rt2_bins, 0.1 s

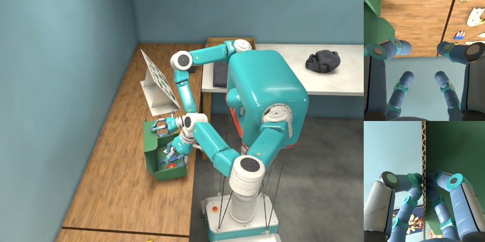R 521 -56 1051, 97 -2 -23, -15 71 -69, 8, tips 0 -11 121, 10 0 122, 0 10 122, -11 0 123. L 438 254 1167, 42 0 -91, -52 81 -25, 46, tips 0 29 123, 30 0 123, 0 -30 123, -30 0 123. Base. Camera 462 1056 2102, -6 -74 -67, -99 11 -4

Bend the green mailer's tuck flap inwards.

0 125 128 132 129 139 128 179 128 118 128 136 128 128 128 136 128 119 128 128 128 128 128 128 128 128 162 128 128 128 128 128 128 128 128 128 128 128 128 128 128 128
